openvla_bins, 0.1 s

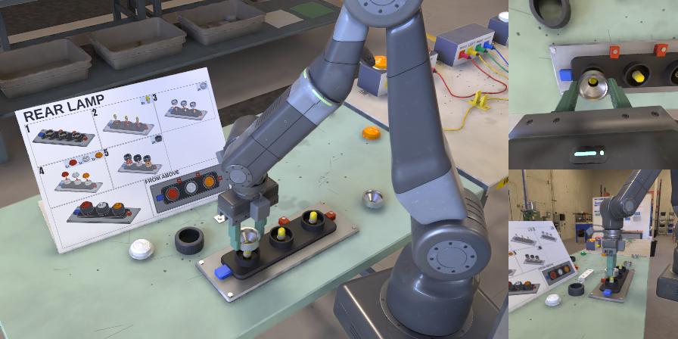R -13 132 1091, -2 80 60, 78 -36 51, 50. Base. Camera 1700, 2 -80 -60

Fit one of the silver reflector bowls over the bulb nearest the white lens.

128 130 129 128 128 128 101 128 128 128
